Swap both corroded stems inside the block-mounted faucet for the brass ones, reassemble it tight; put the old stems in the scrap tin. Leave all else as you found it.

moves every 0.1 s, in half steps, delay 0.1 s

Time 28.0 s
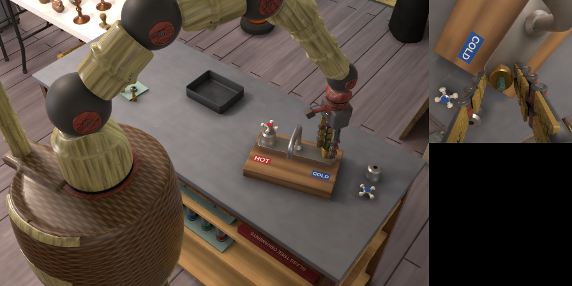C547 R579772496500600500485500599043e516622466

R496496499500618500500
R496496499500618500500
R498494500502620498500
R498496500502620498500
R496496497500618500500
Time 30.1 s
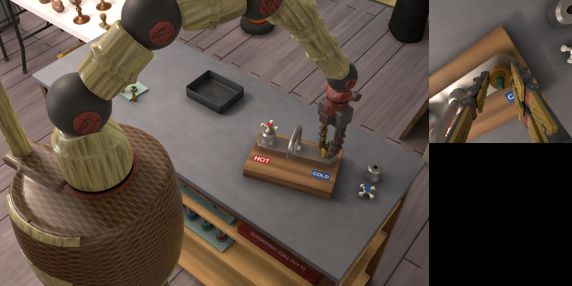C547 R579772496500600500559500419034e516622466

R496496497500442500500
R496496497500412500500
R496496499498394498500
R496496499498382498500
R496496499498380498500
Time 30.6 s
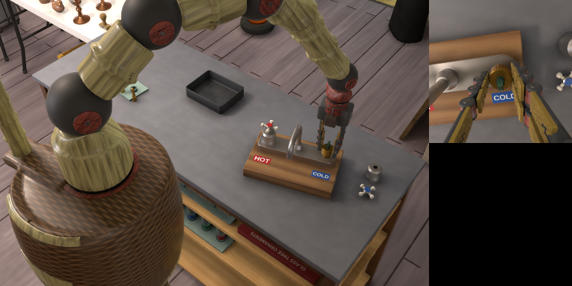C547 R579772496500600500596500472034e516622466

R496496499498380498500
R496496499500382498500
R496496499500382498500
R496496499500382498500
R496496499500382498500
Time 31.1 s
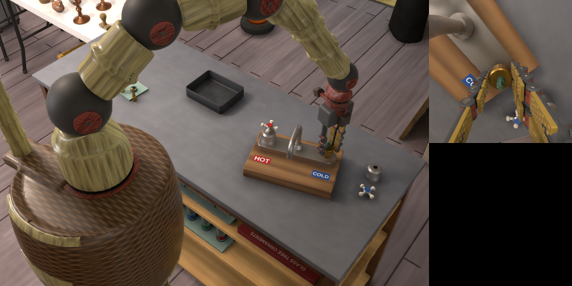C547 R579772496499600500573500569034e516622466

R496496499500380498500
R496496499500380498500
R496496499500382500500
R496496499500382500500
R496496499500382500500
